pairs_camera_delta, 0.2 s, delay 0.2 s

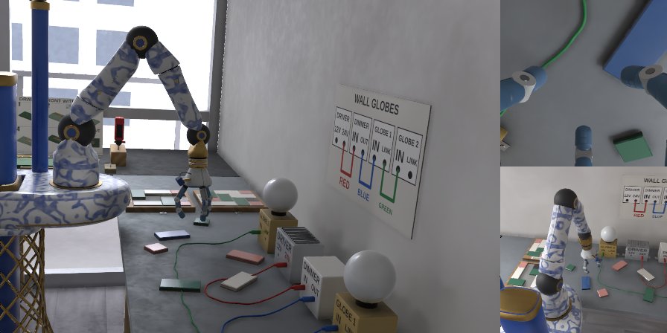R -167 151 1824, -3 99 10, -47 -10 88, 75, tips 0 -45 147, 39 23 147, -39 23 147. Base. Camera 638, 8 -97 -22

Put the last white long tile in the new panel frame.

position x=+48 y=+31 z=-122 rotation rx=-1.3 ry=+21.4 rz=+5.1 grip=-1 thumb thumb_x=+0 thumb_y=+1 thumb_z=+0 index index_x=+0 index_y=+0 index_z=+0 middle middle_x=-1 middle_y=+0 middle_z=+0 | base forward=+0 left=+0 turn_left=+0.0
